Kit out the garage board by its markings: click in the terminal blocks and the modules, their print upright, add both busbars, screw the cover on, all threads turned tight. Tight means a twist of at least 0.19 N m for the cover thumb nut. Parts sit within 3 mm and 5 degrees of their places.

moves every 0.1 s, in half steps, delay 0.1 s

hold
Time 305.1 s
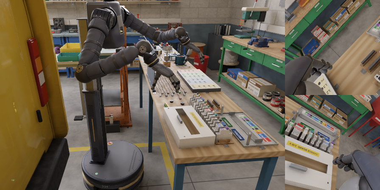C524 R527601488500600500599500487096t515488623i521606624m504606625r487607622l472604602e430584493 L587601603500600500401500513096t515512623i521394624m504394625r487393622l472396602e529570679

R500496500 L500496500
R500486500e500486500 L500486500e500486500
R500480500e499478502 L500480500e500478500
R500486500e499484502 L500486500
hold
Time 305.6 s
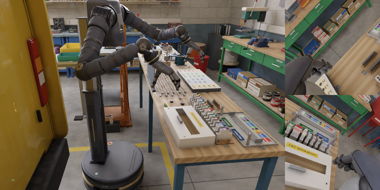C524 R527598488500600500599500487096t515488623i521606624m504606625r487607622l472604602e430581493 L588598603500600500401500513096t515512623i521394624m504394625r487393622l472396602e529567679

hold
R500500500 L500500500
B500500504
B500500513
B500500526
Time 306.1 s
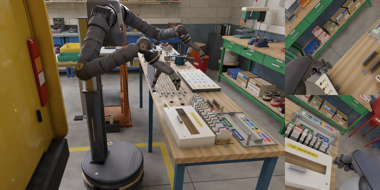C524 R528598488500600500599500488096t515488623i521606624m504606625r487607622l472604602e430581493 L588598604500600500401500512096t515512623i521394624m504394625r487393622l472396602e529566679

R502498504 B500500538
L500500506 B500500549
L500500506 B500500559
R502500504 B500500566
L500500503 B500500571
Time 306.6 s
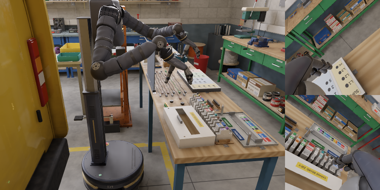C524 R548598507500600500600500506096t515488623i521606624m504606625r487607622l472604602e448581494 L586598632500600500400500494096t515512623i521394624m504394625r487393622l472396602e517566693

B500500574
B500500575
B500500573
B500500570
B500500564
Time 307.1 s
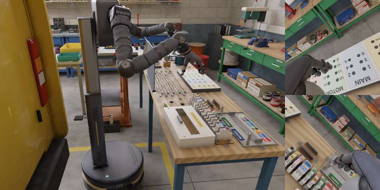C524 R572598543500600500594500533096t515488623i521606624m504606625r487607622l472604602e480581502 L574598673500600500406500467096t515512623i521394624m504394625r487393622l472396602e490566712

B500500556
B500500546
R500500497 B500500535
L500498497 B500500523
R500500494 L501498496 B500500511
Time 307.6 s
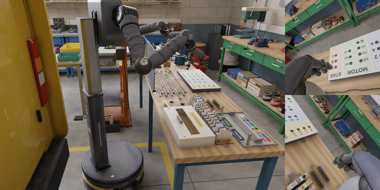C524 R582598569500600500587500550096t515488623i521606624m504606625r487607622l472604602e501581513 L560598697500600500413500450096t515512623i521394624m504394625r487393622l472396602e469566721

L502500494 B506500509
L501500496 B518500520
L502502504 B532501538
R510504513 B543502553
B550503561
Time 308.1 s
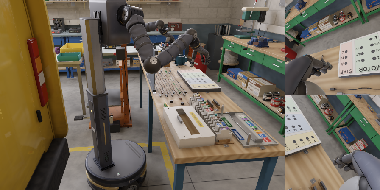C524 R592598585500600501582499557096t515488623i521606624m504606625r487607622l472604602e514581522 L559597712501600501418501442096t515512623i521394624m504394625r487393622l472396602e466566727

B553503564
L496500505 B551503561
B544502553
L494494492 B534502540
B521501525
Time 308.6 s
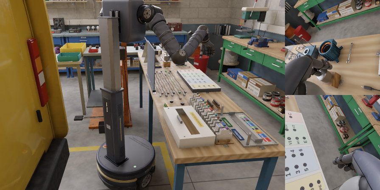C524 R616598640499600500567501574096t515488623i521606624m504606625r487607622l472604602e554581559 L555598756500600499433499426096t515512623i521394624m504394625r487393622l472396602e460566748

R497496492 L498496493 B508500507
R496496489 L499494489 B500500489
B499500473
R498498490 B499500458
R503502497 L506502500 B500500446
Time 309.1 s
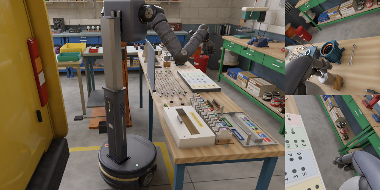C524 R617598637500600500569500573096t515488623i521606624m504606625r487607622l472604602e558580564 L559597754500600500431500427096t515512623i521394624m504394625r487393622l472396602e463566752

B500500438
B500500432
B500500431
R497498495 L497496495 B500500434
B500500440
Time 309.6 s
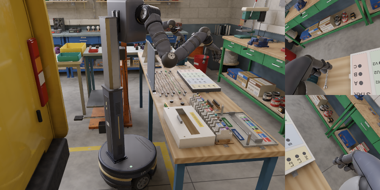C524 R614598600500600500584500554096t515488623i521606624m504606625r487607622l472604602e538581544 L587598728500600500416500446096t515512623i521394624m504394625r487393622l472396602e491566749

B500500450
R500500506 L500502506 B500500464
L499502507 B500500480
hold
R499498504 L496500505
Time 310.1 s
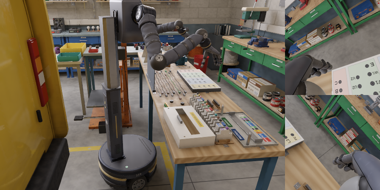C524 R607598579500600500591500541096t515488623i521606624m504606625r487607622l472604602e522581533 L599598709500600500409500459096t515512623i521394624m504394625r487393622l472396602e509566743

hold
hold
hold
hold
hold
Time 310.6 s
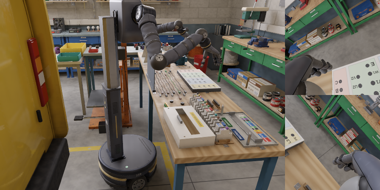C524 R608598580500600500591500541096t515488623i521606624m504606625r487607622l472604602e522581533 L598598710500600500409500459096t515512623i521394624m504394625r487393622l472396602e509566743

hold
hold
Li499500500m500504500
Li498500500m500524497r500516501l500505502
Li496500500m501551480r500543492l502529507
Li495500500m502555456r502562465l506558491
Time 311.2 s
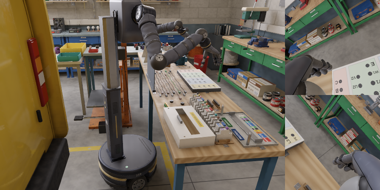C524 R608598580500600500591500541096t515488623i521606624m504606625r487607622l472604602e522581533 L598598710500600500409500459096t515512623i520394624m504401625r487397622l472397603e509566743

Lm502534456r503548448l507559463
Lm501512473l505533455
Ll501507466
Lm500501495l500500489
L499500502t500498501i500502501r500500495l500500495
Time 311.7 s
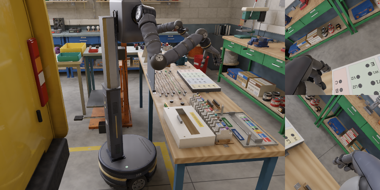C524 R607598580500600500591500541096t515488623i521606624m504606625r487607622l472604602e522581533 L598598710500600500409500459071t515512623i515396624m506456578r490460571l479461565e509566743

L487498515500496500500t500490501i500511501
L473498535500488500500t500488501i500512501
L455498559500480500500t500487501i500512500
L441496576500476500500i500510500
L433496585500472500500i500511500
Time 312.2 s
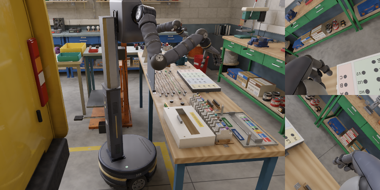C524 R608598580500600500591500541096t515488623i521606624m504606625r487607622l472604602e522581533 L593597717500600500413500451053t515501625i515409626m506456574r490460566l478461560e504567747

L433494588500472500500t500497498i500504500e437494546
L434494586499472502500t500492499i500504499e435488545
L433496585499472502500t500490500i500502500e435488539
L433496585502472501500t500492500i500512499m500500499r500499499l501500499e433488535
L434496586502470501500t500499500i500501500m500501500r500499500l501500500e436484532
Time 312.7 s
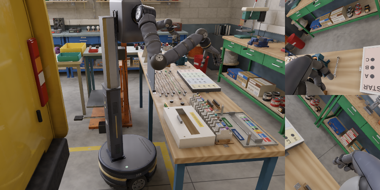C524 R608598580500600500591500541096t515488623i521606624m504606625r487607622l472604602e522580533 L574596741501600499429500430037t515490624i515419625m506456574r490460566l478461560e485566759

L434498586500470500500t500493499i500507499
L433504588500470500500t500499500i500495500m500500501r500500501
L436516584500468500500
L440530583500468503500
L445546579500466503500
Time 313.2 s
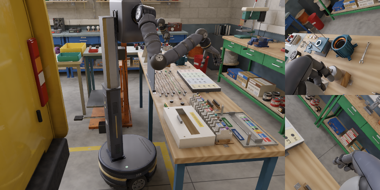C524 R607598580500600500591500541096t515488623i521606624m504606625r487607622l472604602e522580533 L556597764501600500452500412030t515485624i515422625m506456575r490460566l479461560e467562766

L452560575500466500500t500501500
L460574566500466500500e473506498
L468586556502468501500
L475594547503468500500
L482598540501470498500
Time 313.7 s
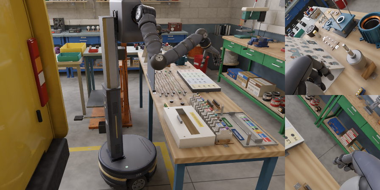C524 R607598580500600500591500541096t515488623i521606624m504606625r487607622l472604602e522581533 L543615784500600499482499402032t515486624i515420625m506456575r490460566l479461560e458563766

L484600537500472500500
L484598534500472500500
L487580528500478500500e521526481
L490556521502484501500
L495530512503490500500
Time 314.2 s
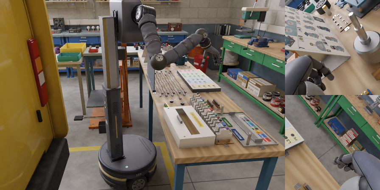C524 R608598580500600500591500541096t515488623i521606624m504606625r487607622l472604602e522581533 L538641794500600499508499400033t515486624i515420625m506456575r490460566l479461560e462573760

hold
L500500500500500500500
hold
L501500498t500497500i500502500
L501512496t500495500i500504500
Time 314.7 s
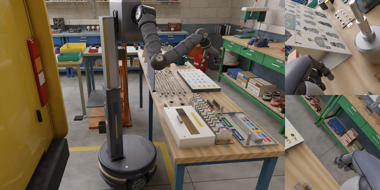C524 R607598580500600500591500541096t515488623i521606624m504606625r487607622l472604602e522581533 L538645795500600500512500401033t515486624i515420625m506456575r490460566l479461560e464574759

L502530491500498500500t500495500i500504500
L502544486t500495500i500505500
L504550483500498500500t500496500
L503548487t500496500i500504500
L502542491t500496500i500504500
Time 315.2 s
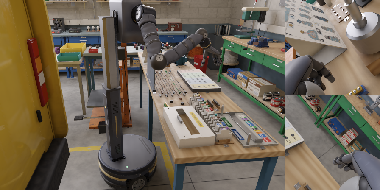C524 R607598580500600500591500541096t515488623i521606624m504606625r487607622l472604602e522581533 L538654793500600500513500401023t515480625i516426625m506456575r490460566l479461560e466578755

L500532497t499496500
L498524499t499496500i499504500
L498514499t499495500i499504500
L500508500t500495500
Lt500495500i500504500
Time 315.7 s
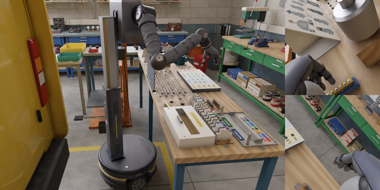C524 R607598580500600500591500541096t515488623i521606624m504606625r487607622l472604602e522581533 L539662791500600500514500401015t515474625i515431625m506456575r490460566l479461560e469581752

Lt500495500i500504500
Lt500496500i500504500
Lt500495500i500504500
Lt500495500i500505500
Lt500495500
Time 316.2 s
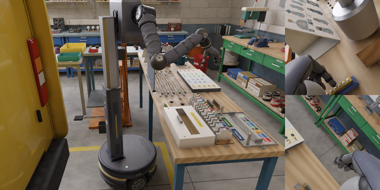C524 R607598580500600500591500541096t515488623i521606624m504606625r487607622l472604602e522581533 L539662791500600500514500401005t515467625i515436625m506456575r490460566l479461560e469581752

L500498500t500498499i500502499
L500482500t501492497i501507497m500500498r500500498l500499499
L500460500t501487495i502512496m500500497r500500497l500500497
L499432502t501485495i502513496e479472527
L498410499m500500497r500500497l501500497e476464535
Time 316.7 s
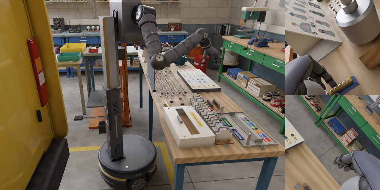C524 R608598580500600500591500541096t515488623i521606624m504606625r487607622l472604602e522581533 L539658791500600500514500401002t515464624i515439625m506456573r490460565l479461558e468580753

L503398497t501492498i501507498m500500497r500500497
L509396492t501496499m500500497l500500498
L519398484500502500500t502495498m500500497r500500497l500499498
L528402477500508500500t501493497i501507498m500500497
L536408467499516502500t501491497i501508498m500500497r499499498e515474516
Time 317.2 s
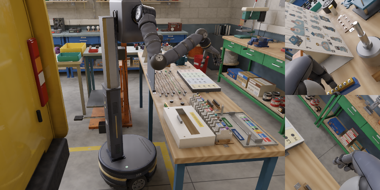C524 R607598580500600500591500541096t515488623i521606624m504606625r487607622l472604602e522581533 L541631790500600500513500401000t515462624i516441624m506456569r491460561l479461555e464572761

L544416461499524502500t501490497i501509497m500500497l500499499e522474514
L552424455500528500500t501489497i501510497m500500497r500499498l500499498
L557430449500530500500t502488496i502511496r500499498
L560434446498528499500
L558436447498526499500i502512496m500499498r500499498l500499499
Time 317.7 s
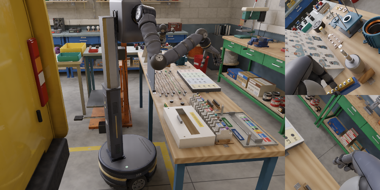C524 R607598580500600500591500541096t515488623i521606624m504606625r487607622l472604602e522580533 L553609778500600500491500400000t515461624i516442625m506456564r490459558l479459552e471566763

L548448457500522500500
L534464469500516500500
L519480484500510500500
hold
hold
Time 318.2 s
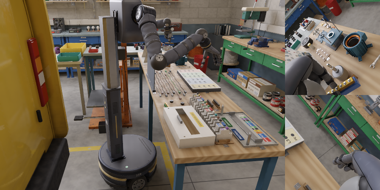C524 R608598580500600500591500541096t515488623i521606624m504606625r487607622l472604602e522580533 L565596768500600500473500404000t515461624i516442625m506455563r490458556l478458551e480564762

hold
hold
Re499510510
Re501534535
Re504550556
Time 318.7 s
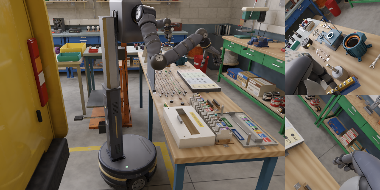C524 R607598580500600500591500541096t515488623i521606624m504606625r487607622l472604602e522581534 L565596768500600500473500404000t515461624i516442625m506455563r490458556l478458551e480564762

Re507552566
Re508548570
Re510542574
Re513536574
Re510522550
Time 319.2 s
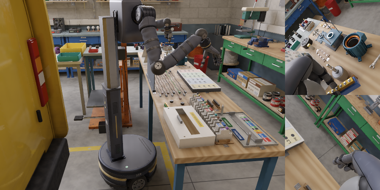C524 R608598580500600500591500541096t515488623i521606624m504606625r487607622l472604602e524595552 L565596769500600500473500404000t515461624i516442625m506455563r490458556l478458551e480564762

hold
hold
hold
B500500499
B500500495
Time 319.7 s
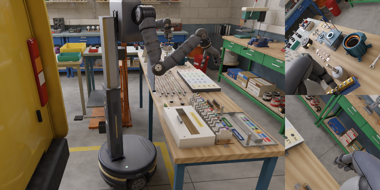C524 R607598580500600500591500541096t515488623i521606624m504606625r487607622l472604602e525597558 L565596768500600500473500404000t515461624i516442625m506455563r490458556l478458551e480564762

B500500489
B500500482
B500500475
R500500497 L501498496 B500500469
R498500496 B500500463
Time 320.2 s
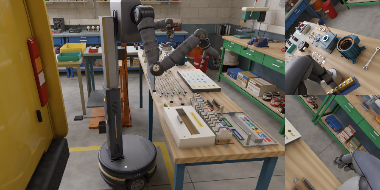C524 R604598573500600500593500537096t515488623i521606624m504606625r487607622l472604602e521597555 L571597763500600500468500405000t515461624i516442625m506455563r490458556l478458551e487564761

B500500458
B500500452
L501500498 B500500447
B500500442
R500500497 B500500438
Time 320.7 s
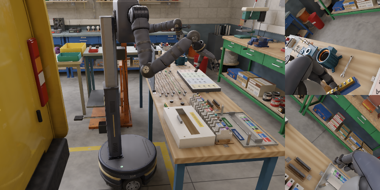C524 R592598550500600500598500520096t515488623i521606624m504606625r487607622l472604602e506597547 L592597743500600500452500412000t515461624i516442625m506455563r490458556l478458551e508565755

B500500434
B500500430
L500498500 B500500426
R498500499 B500500423
B500500421
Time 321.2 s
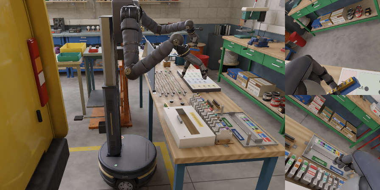C524 R566598520500600500600500494096t515488623i521606624m504606625r487607622l472604602e482597539 L616597707500600500431500427000t515461624i516442625m506455563r490458556l478458551e538565740

L498498499 B500500419
B500500417
B500500416
B500500416
B500500417
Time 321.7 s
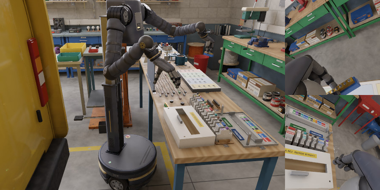C524 R525598494500600500593500464096t515488623i521606624m504606625r487607622l472604602e452597539 L631596657500600500412500452000t515461624i516442625m506455563r490458556l478458551e567565713

B500500417
B500500418
B500500419
B500500422
B500500425
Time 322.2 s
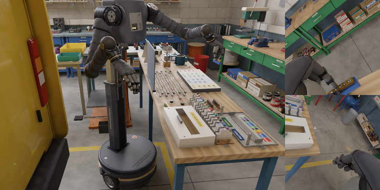C524 R478598483500600500577500437096t515488623i521606624m504606625r487607622l472604602e423597548 L629596604500600500402500482000t515461624i516442625m506455563r490458556l478458551e586565677

B500500428
B500500431
B500500435
B500500439
B500500444
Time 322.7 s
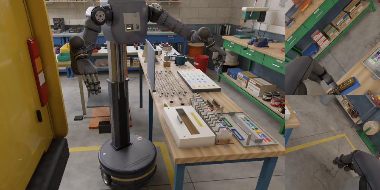C524 R437598485500600500557500418096t515488623i521606624m504606625r487607622l472604602e401597563 L615596561500600500400500509000t515461624i516442625m506455563r490458556l478458551e593565643

R502500501 L500500503 B500500450
B500500455
B500500460
R502498501 B500500466
L502500501 B500500473
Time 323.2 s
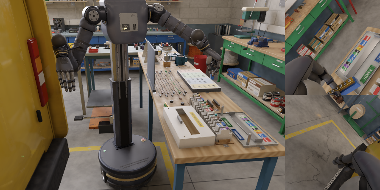C524 R409598493500600500541500409096t515488623i521606624m504606625r487607622l472604602e388597576 L598596534500600500404500528000t515461624i516442625m506455563r490458556l478458551e592565619

B500500479
R503500500 B500500485
L503500503 B500500492
B502500497
B508500497
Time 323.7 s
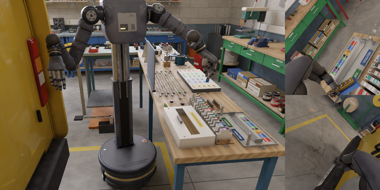C524 R399598498500600500534500406096t515488623i521606624m504606625r487607622l472604602e384597582 L591597525500600500406500535000t515461624i516442625m506455563r490458556l478458551e591565610

R501500498 B518500492
B530500487
L501504490502500501500 B540499483
B548499479
L499502492t503489496i502512495r499499500 B555499477
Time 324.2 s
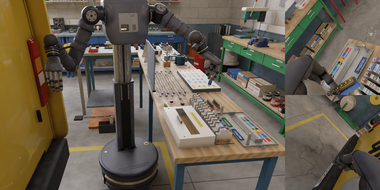C524 R398598489500600500530500405096t515488623i521606624m504606625r487607622l472604602e386597573 L590596510500600499408500538000t515461624i516442625m506455563r490458556l478458551e594565594

R498500499 B561499475
B564498473
B565498472
B565498473
B563498474
